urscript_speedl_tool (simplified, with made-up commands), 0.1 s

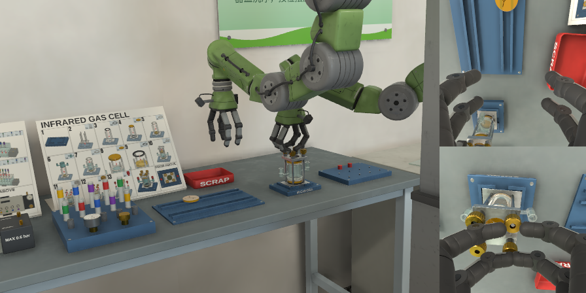R 196 339 1434, -7 99 12, -85 0 -53, 13, tips 18 -14 131, 18 15 131, -18 5 129, -18 -6 129. L 0 288 1420, 0 100 0, -45 0 89, 74, tips 19 45 146, 18 -45 147, -18 -45 146, -18 45 146. Base. Camera 467, -1 21 98, 100 5 0

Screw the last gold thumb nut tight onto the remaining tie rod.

right: speedl(in_tool([0.000, 0.000, 0.000, 0.00, 0.00, 0.00]), a=5)
right: rq_move(255)
right: set_thumb([0.001, 0.000, -0.010])
right: set_index([0.000, 0.000, -0.010])
right: set_middle([0.000, -0.010, -0.010])
right: set_ring([0.000, 0.010, -0.010])
left: speedl(in_tool([0.000, 0.000, 0.000, 0.00, 0.00, 0.00]), a=5)
left: rq_move(105)
left: set_thumb([0.000, 0.000, 0.000])
left: set_index([0.000, 0.000, 0.000])
left: set_middle([0.000, 0.000, 0.000])
left: set_ring([0.000, 0.000, 0.000])
set_base([0.000, 0.000, 0.00])
